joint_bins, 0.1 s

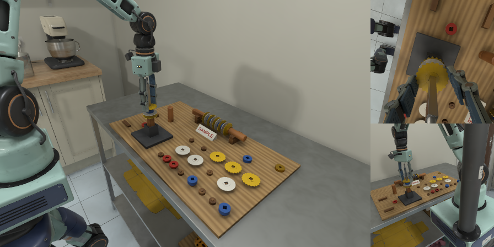R joints -50 22 -41 112 18 53 57, 445 121 168, -1 0 -100, 84 55 -1, 55. Torso joints 394. Base. Camera 92 -548 510, 54 68 -50, 79 -62 1

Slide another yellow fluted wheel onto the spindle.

128 128 128 129 128 127 128 88 128 128 128 128
